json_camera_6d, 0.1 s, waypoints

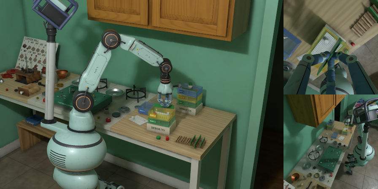R 144 62 2177, 3 90 44, -28 43 -86, 1, tips 0 -10 146, 5 5 145, -6 5 145. Base. Camera 1116, 0 -91 -41
{"arm": {"position": [0.144, 0.062, 2.177], "rotation": [0.959, 0.094, -0.268, -0.282, 0.428, -0.859], "gripper": 0.001, "thumb": [0.000, -0.010, 0.146], "index": [0.005, 0.005, 0.145], "middle": [-0.006, 0.005, 0.145]}, "base": [0.000, 0.000, 0.000]}

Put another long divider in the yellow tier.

{"arm": {"position": [0.135, 0.062, 2.187], "rotation": [0.921, 0.146, -0.360, -0.388, 0.416, -0.822], "gripper": 0.000, "thumb": [0.000, 0.005, 0.138], "index": [-0.007, -0.007, 0.135], "middle": [0.007, -0.006, 0.135]}, "base": [0.000, 0.001, 0.000]}
